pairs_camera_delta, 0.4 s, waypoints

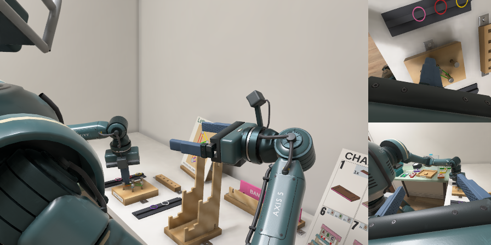R 18 27 658, -83 -10 55, 56 -28 78, 110. L -203 204 1114, 5 90 43, 99 -11 10, 0. Base. Camera 530, 3 -97 -25

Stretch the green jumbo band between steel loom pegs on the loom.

R: position x=+0 y=+0 z=+0 | L: position x=-2 y=+1 z=+1 rotation rx=-2.5 ry=-46.6 rz=-22.0 grip=+15 | base forward=-1 left=+0 turn_left=+0.0
